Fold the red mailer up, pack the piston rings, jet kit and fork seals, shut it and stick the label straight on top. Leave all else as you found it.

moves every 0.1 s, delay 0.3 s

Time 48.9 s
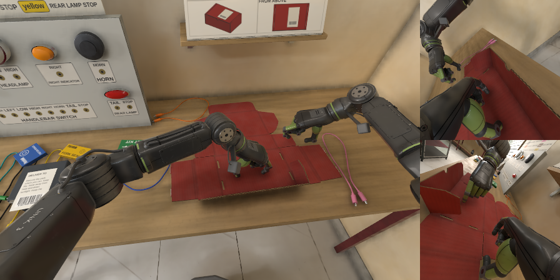C547 R577627373488599502402487513032t516515608i516579608m506544574r490540566l478540559e606579300 L532632343500600500401500488045t517494621i515412622m506456574r490460566l479461559e442585307

R500506500 Li500501501
Lt493498500
Lt494497500
Lt497497499
Lt498497499
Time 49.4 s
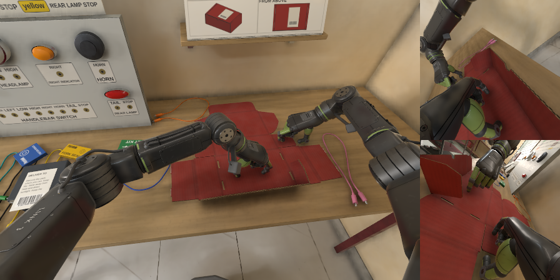C547 R576636377489599500401489503032t516515608i516579608m506544574r490540566l478540559e594579309 L532632343500600500401500488045t516494620i515412622m506456574r490460566l479461559e442585307

hold
R499498500
R499498500
Lt500498500i499501500
hold
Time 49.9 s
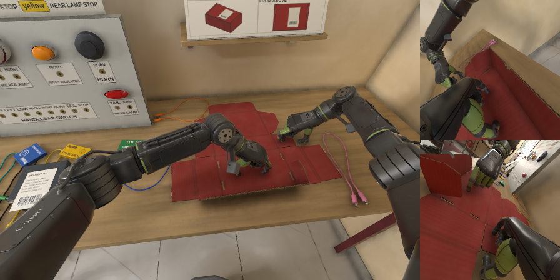C547 R577636378490599500401490503032t516515608i516579608m506544574r490540566l478540559e595579309 L532632343501600500401501489042t512491620i515412622m506456574r490460566l479461559e441585307

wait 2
L498509499i499502500
L498512499
L498514499
L498515500
hold
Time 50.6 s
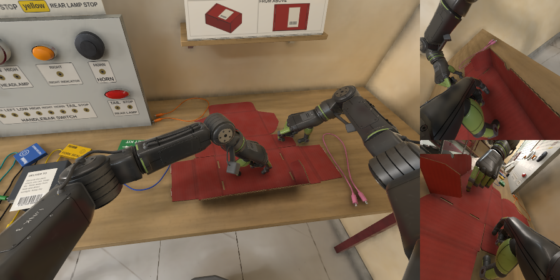C547 R577635378490599500401490503032t516515608i516579608m506544574r490540566l478540559e595579309 L532632343501600501401501489042t512491620i515411622m506456574r490460566l479461559e441585307

Lt500498500
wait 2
L497515499t501497500
R501500498500501500500 L497515498499501501500 B500497503
R502500495 L497515497499502501500i500502501 B500493508
R503500493500502500500 L498515496499502500500 B500491512
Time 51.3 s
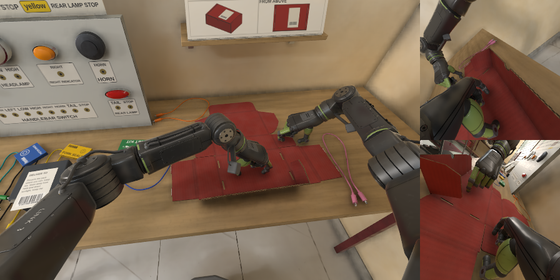C547 R577635378490599501401490503032t516515608i516579608m506544574r490540566l478540559e594579310 L533632343501600501401501489042t512491620i515412622m506456574r490460566l479461559e442585308

R504500493500503500500 L498515495499502500500 B501490512
R503500493 L497515496499502501500 B501491510
R501500497500501501500 Li499503501 B500494507
R499500499 L497516499
L496517499
